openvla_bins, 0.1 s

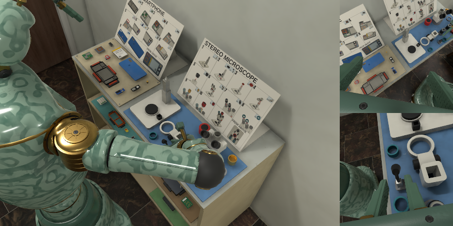R 0 127 1229, -44 0 90, 78 -50 38, 28. L -305 -379 1095, 61 45 65, -13 87 -48, 110. Base. Camera 1139, 0 -61 -80

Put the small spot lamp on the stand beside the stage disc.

127 131 135 128 128 128 65 128 128 128 128 128 128 255 128 128 128
